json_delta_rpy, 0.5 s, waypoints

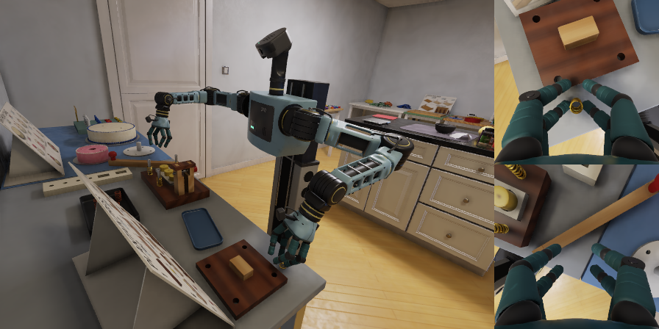R 494 -337 110, 21 16 -96, 60 -80 -1, 42, tips 19 -29 131, 19 29 131, -19 29 131, -19 -29 131. L 300 481 40, 46 -7 -88, -14 -99 1, 15, tips 19 16 131, 19 -15 131, -19 -17 131, -19 16 131. Base. Camera 616 859 494, -43 -82 -38, -90 44 7

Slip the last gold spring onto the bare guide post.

{"right": {"grip": 0.37, "thumb": {"thumb_x": 0.0, "thumb_y": 0.3, "thumb_z": 0.2}, "index": {"index_x": 0.0, "index_y": 0.0, "index_z": 0.2}, "middle": {"middle_x": 0.0, "middle_y": 0.0, "middle_z": 0.3}, "ring": {"ring_x": 0.0, "ring_y": 0.3, "ring_z": 0.0}}, "left": {"position": {"x": 0.8, "y": 0.2, "z": 36.7}, "grip": 0.12, "thumb": {"thumb_x": 0.0, "thumb_y": 0.4, "thumb_z": -0.1}, "index": {"index_x": 0.0, "index_y": 0.6, "index_z": 0.0}, "middle": {"middle_x": 0.0, "middle_y": 1.6, "middle_z": -0.2}, "ring": {"ring_x": 0.0, "ring_y": -1.6, "ring_z": -0.3}}, "base": {"forward": 0.1, "left": -0.2, "turn_left": 0.0}}
